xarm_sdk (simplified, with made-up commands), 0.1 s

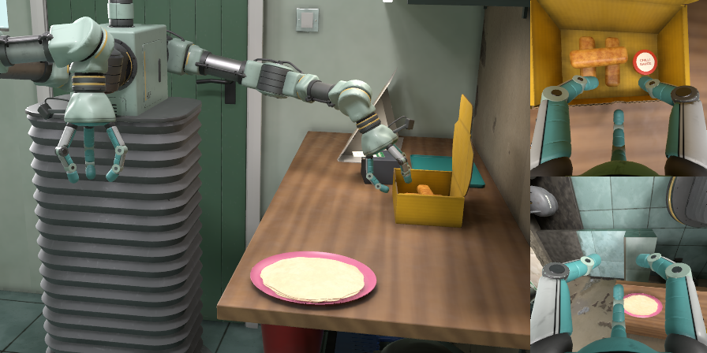R 156 -558 212, 4 -16 -99, 56 82 -11, 58, tips 0 -37 147, 32 19 147, -32 18 146. L 750 -12 77, 52 -13 -84, 39 -84 38, 66, tips 0 41 146, 35 -21 146, -36 -20 147. Base. Camera 639 -1704 558, -13 95 -28, 99 14 2
right.set_servo_cartesian([156.2, -557.8, 211.8, -173.8, 7.1, 146.8])
right.set_gripper_position(344)
right.move_thumb(0.0, -37.2, 146.7)
right.move_index(31.5, 18.7, 146.7)
right.move_middle(-31.7, 18.1, 146.4)
left.set_servo_cartesian([749.5, -12.2, 77.1, 156.0, -22.9, 34.7])
left.set_gripper_position(393)
left.move_thumb(0.0, 40.7, 146.3)
left.move_index(35.2, -20.7, 146.4)
left.move_middle(-35.5, -20.4, 146.8)
base.move(0.0, 0.0, 0.0)

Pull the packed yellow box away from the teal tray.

right.set_servo_cartesian([156.4, -558.0, 211.6, -173.8, 7.1, 146.8])
right.set_gripper_position(341)
right.move_thumb(0.0, -37.3, 146.9)
right.move_index(31.7, 18.5, 146.7)
right.move_middle(-31.6, 18.0, 146.4)
left.set_servo_cartesian([746.9, -13.5, 51.0, 155.9, -23.0, 34.7])
left.set_gripper_position(394)
left.move_thumb(0.0, 40.8, 146.3)
left.move_index(35.4, -20.9, 146.5)
left.move_middle(-35.9, -21.0, 146.8)
